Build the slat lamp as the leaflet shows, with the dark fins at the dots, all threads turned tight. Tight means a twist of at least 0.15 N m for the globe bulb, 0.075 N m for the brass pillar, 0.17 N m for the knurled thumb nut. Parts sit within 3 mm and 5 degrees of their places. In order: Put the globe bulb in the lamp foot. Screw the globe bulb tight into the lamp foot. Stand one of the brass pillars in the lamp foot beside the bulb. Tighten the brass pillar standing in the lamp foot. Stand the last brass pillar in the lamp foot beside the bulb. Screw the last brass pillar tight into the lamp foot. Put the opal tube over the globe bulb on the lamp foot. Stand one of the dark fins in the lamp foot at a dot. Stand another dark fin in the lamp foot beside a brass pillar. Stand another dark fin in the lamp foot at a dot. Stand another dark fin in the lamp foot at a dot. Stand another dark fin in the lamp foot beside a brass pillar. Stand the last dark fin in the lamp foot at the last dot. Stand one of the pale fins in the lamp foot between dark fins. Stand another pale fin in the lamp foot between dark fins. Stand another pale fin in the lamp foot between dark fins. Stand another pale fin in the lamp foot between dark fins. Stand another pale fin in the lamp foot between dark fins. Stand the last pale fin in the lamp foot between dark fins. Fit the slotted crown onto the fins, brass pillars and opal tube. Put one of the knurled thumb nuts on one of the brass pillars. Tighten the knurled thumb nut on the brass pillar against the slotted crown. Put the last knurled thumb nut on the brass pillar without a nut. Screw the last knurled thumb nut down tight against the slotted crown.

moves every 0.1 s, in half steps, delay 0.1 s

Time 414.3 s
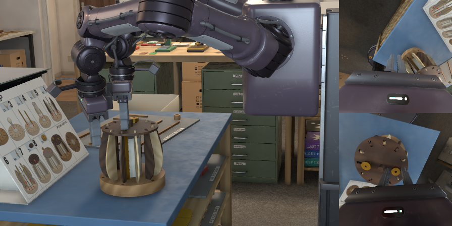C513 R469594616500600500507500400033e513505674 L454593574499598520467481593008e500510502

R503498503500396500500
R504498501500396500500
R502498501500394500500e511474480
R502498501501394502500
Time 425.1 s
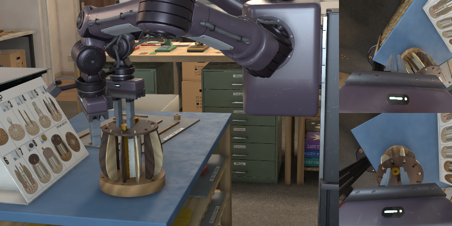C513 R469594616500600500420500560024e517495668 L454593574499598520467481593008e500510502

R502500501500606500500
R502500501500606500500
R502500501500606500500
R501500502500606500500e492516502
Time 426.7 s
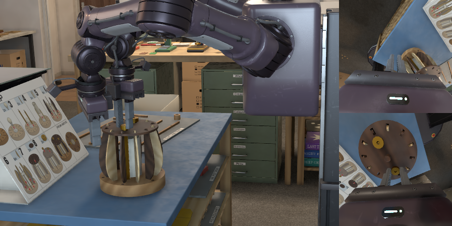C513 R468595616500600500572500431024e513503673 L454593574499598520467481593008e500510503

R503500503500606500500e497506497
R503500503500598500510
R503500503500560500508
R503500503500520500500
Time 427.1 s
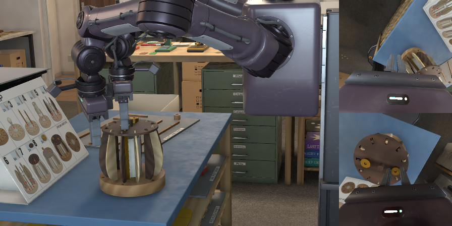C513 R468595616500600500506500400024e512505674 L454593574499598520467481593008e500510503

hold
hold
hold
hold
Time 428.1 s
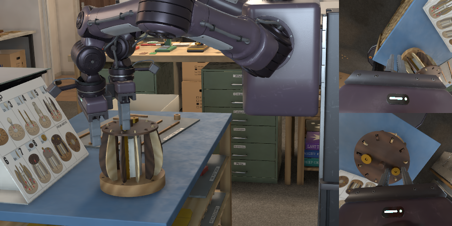C513 R468595616500600500536500407032e513504673 L454593574499598520467481593008e500510502

R502498501500394500500e511474482
R502498501500394500500
R502498501500394500500
R504500501500394500500e515474479
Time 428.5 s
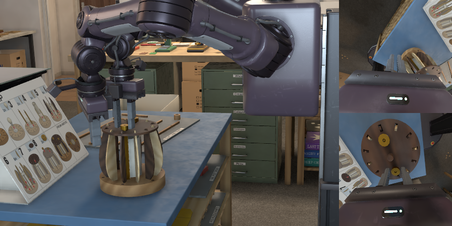C513 R468595616500600500593500462032e516497670 L454593574499598520467481593008e500510502

R504500501498396501500
R502498501498396501500
R503498503501394502500e515476473
R503498503501394502500
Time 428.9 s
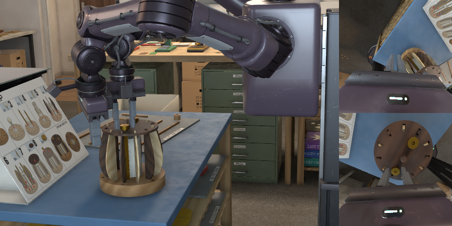C513 R468595616500600500591500541032e519492666 L454593574499598520467481593008e500510502

R502498501500394500500
R502498501500394500500e504494486
R502498501500396500500e498504499
R502500501500396500500e494506502
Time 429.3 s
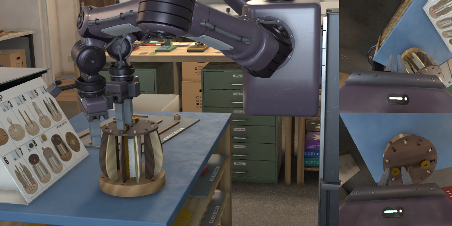C513 R469595616500600500532500595032e522487661 L454593574499598520467481593008e500510503

R502500501500394500500e496504499
R502498501500394500500e498502499
R504498501500394500500e499502496
R502498501500394500500e501500496
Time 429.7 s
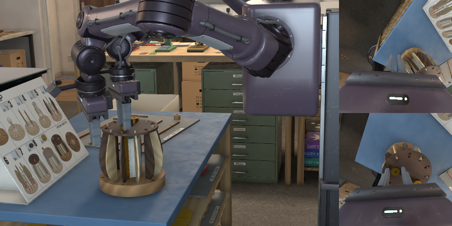C513 R468595616500600500453500588032e522488661 L454593574499598520467481593008e500510503

R502500501500394500500e498502499
R502498501500394500500e496506501
R503498503500394500500e496506501
R503500503500394500500e499502496
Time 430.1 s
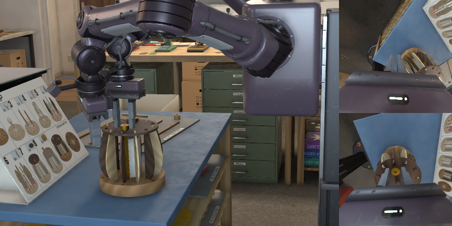C513 R469595616500600500403500526032e522488661 L454593574499598520467481593008e500510502

R502500501500396500500e498500494
R504498501500402500482e497504497
R504498501500440500500
R502498501500480500500
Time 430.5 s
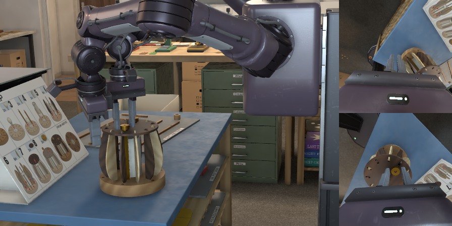C513 R469595616500600500414500450032e522487661 L454593574499598520467481593008e500510503

hold
hold
hold
hold
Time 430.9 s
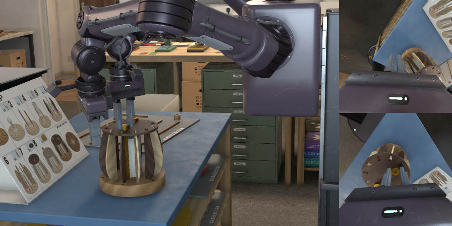C513 R468595616500600500418500442023e523487661 L454593574499598520467481593008e500510503

hold
hold
R502498501500548500500
R502498501498596501500
R502500501498612501500
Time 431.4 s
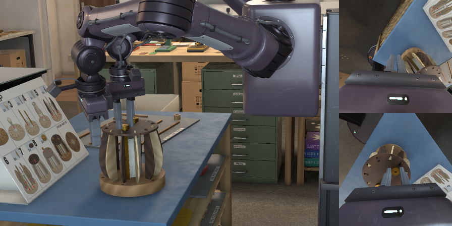C513 R469595616500600500411500455023e522488662 L454593574499598520467481593008e500510503

R502500501500612500500
R503500503500612500500
R503500503500614500500
R503500503500614500500
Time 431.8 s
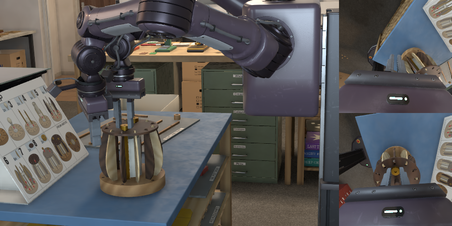C513 R469595616500600500408500539022e518494668 L454593574499598520467481593008e500510503

R503498503500612500500
R503498503500612500500
R503500503500614500500
R503500503500614500500e491518505
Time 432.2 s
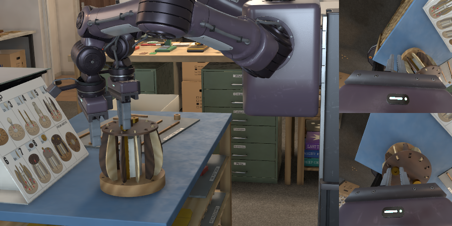C513 R468595616500600500470500595022e514502672 L454593574499598520467481593008e500510502

R503500503500612500500e497504497
R503500503500612500500e500498494
R503500503500612500500e499502496
R503500503500614500500e497504497
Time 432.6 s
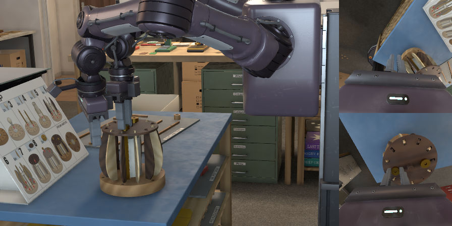C513 R468595616500600500554500584022e513503673 L454593574499598520467481593008e500510502

R503500503500614500500e496502495
R503500503500612500500e496504495
R503500503500606500500e500498492
R503500503500582500500
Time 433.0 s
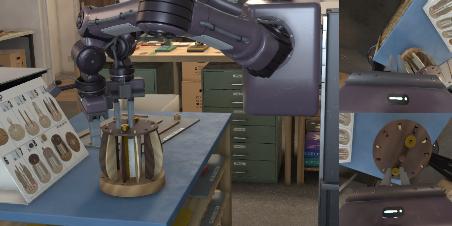C513 R468595616500600499599500513022e513504674 L454593574499598520467481593008e500510503

R503500503500554500500
R503500503500540500500e496504495
R503500503500538500500e501492489
R503500503500538500500
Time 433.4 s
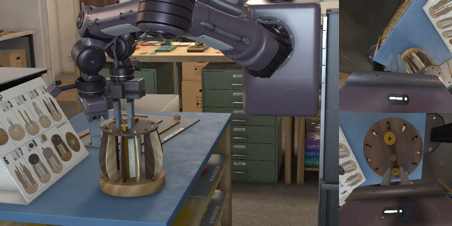C513 R468595616500600499594500465022e513504674 L454593574499598520467481593008e500510503

R503500503500538500500
R503500503500538500500
R503500503500538500500e499498490
R502500501500540500500e502488487
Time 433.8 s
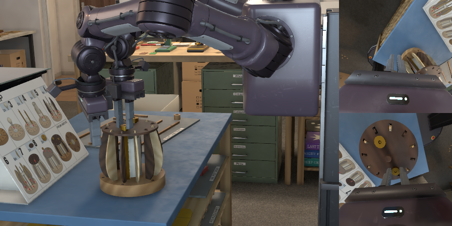C513 R469595616500600499580500440023e513505674 L454593574499598520467481593008e500510503

R502500501502538499500
R502500501500522500500
R502500501500508500500
hold
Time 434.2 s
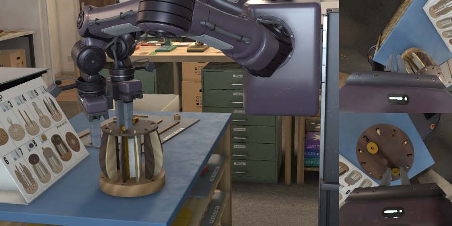C513 R469595616500600500564500423024e513504673 L454593574499598520467481593008e500510503

hold
R502500501501516502500
R501500502501532502500
R501500504500536500500
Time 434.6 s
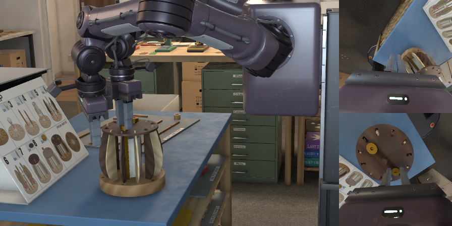C513 R469595616500600500560500420024e513504673 L454593574499598520467481593008e500510503

R503500503498536501500e501498498
R502498501498536501500e504490493
R503498503500532500500
R501498502500520500500
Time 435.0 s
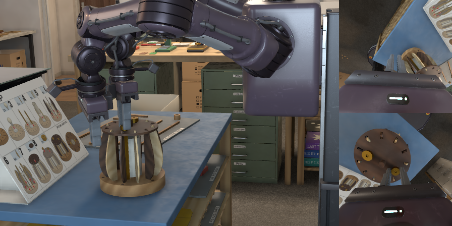C513 R469595616500600500536500407024e513504673 L454593574499598520467481593008e500510502

hold
hold
R503498503501500502510
R503498503501500502509
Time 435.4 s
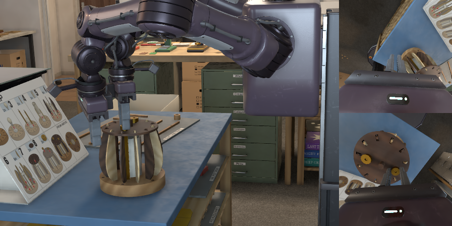C513 R469595616500600500527500404023e513504673 L454593574499598520467481593008e500510503

hold
hold
R502500501
hold
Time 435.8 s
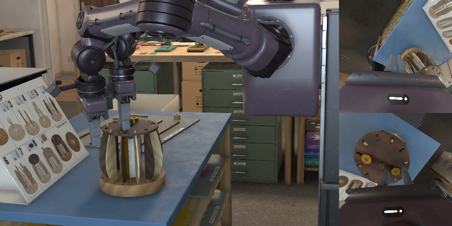C513 R468595616500600500527500404032e513504674 L454593574499598520467481593008e500510503

R504498501500492500500
R504498501500452500500
R502498501500410500500e508476483
R502498501500390500500
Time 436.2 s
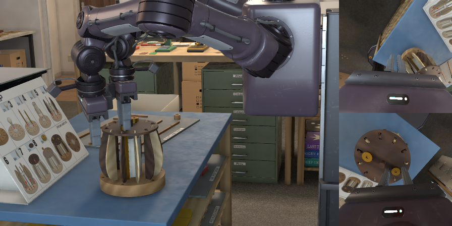C513 R468595616500600500542500409032e513503673 L454593574499598520467481593008e500510502

R502498501500388500500
R504500501500388500500e514472477
R502498501500388500500
R502498501501388502500
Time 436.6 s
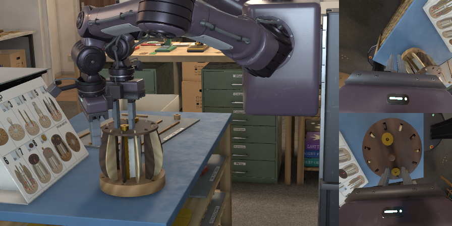C513 R468595616500600500596500472032e516497669 L454593574499598520467481593008e500510502

R502498501499388502500e516474477
R503498503500388500500
R503498503500396500481
R502498501500438500500
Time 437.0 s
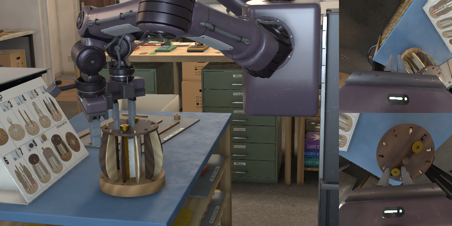C513 R468595616500600500583500555032e520490664 L454593574499598520467481593008e500510502

R502498501500480500500
R502498501
hold
hold
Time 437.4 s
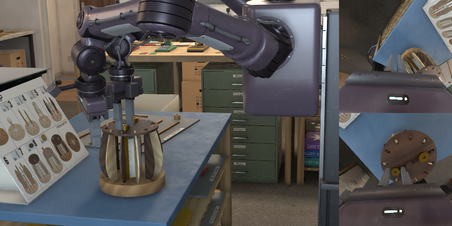C513 R468595616500600500565500576023e521489663 L454593574499598520467481593008e500510503

hold
hold
hold
R504500501500514500500
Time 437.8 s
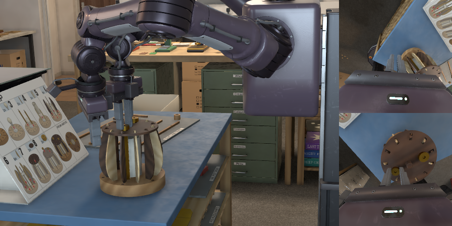C513 R468595616500600500565500576022e521489663 L454593574499598520467481593008e500510503

R504500501500530500500
R504500501500536500500
R502500501500538500500
R503498503500538500500e495508504
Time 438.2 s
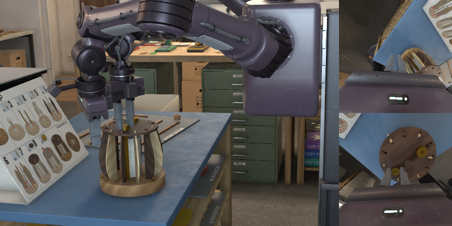C513 R469595616500600500579500562024e520490664 L454593574499598520467481593008e500510502

R503498503500534500500
R503498503500520500500
hold
R504498501
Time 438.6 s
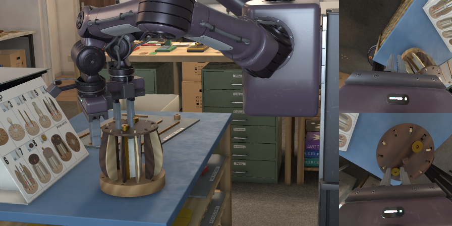C513 R468595616500600500589500545024e520491665 L454593574499598520467481593008e500510502

R504498501501502502500
hold
hold
R504498501498500501510
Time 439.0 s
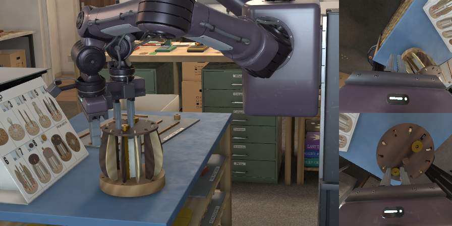C513 R468595616500600500589500545024e520491665 L454593574499598520467481593008e500510503

hold
hold
hold
hold
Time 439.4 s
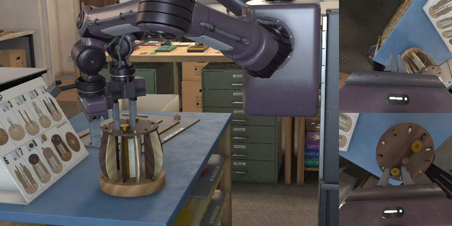C513 R469595616500600500589500545034e520491666 L454593574499598520467481593008e500510502

R501492502
R504482501 L502498501500500500532
R515464500
R528446496
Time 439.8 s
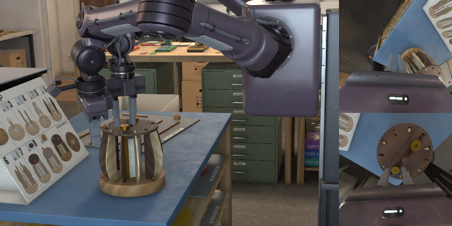C513 R469592616500600500589501545034e520490666 L454593574499598520467481593008e500510502

R543436491
R557434487e535462506
R559438487
R553446489
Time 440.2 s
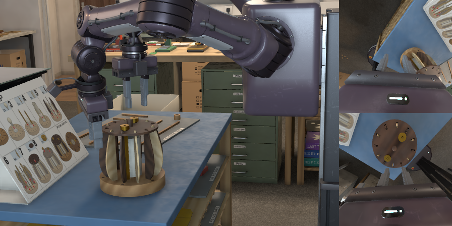C513 R479578613499600500589501545034e528483669 L454592574499598520467481593040e500510502

R538464493
R522480496
hold
R504496501
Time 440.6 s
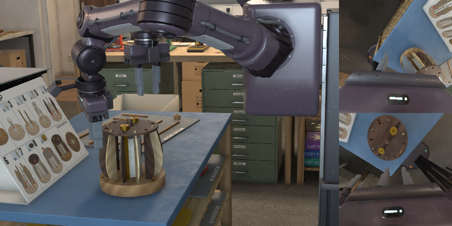C513 R485571612499600500589501545034e533478671 L454593574499598520467481593040e500510503

hold
hold
hold
hold
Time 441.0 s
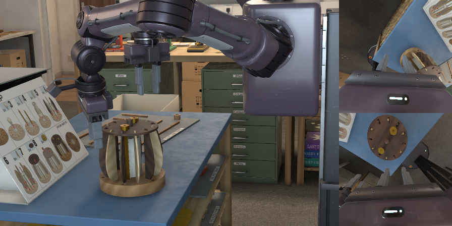C513 R486571612499600500589501545034e533478671 L454593574499598520467481593040e500510502

hold
hold
R502500501
hold
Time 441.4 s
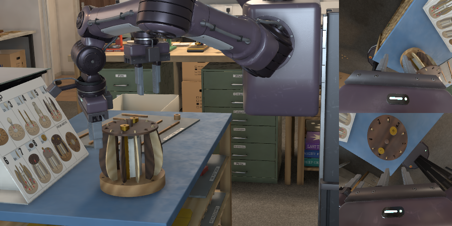C513 R485571612499600500589501545034e533478671 L454593574499598520467481593040e500510502

done
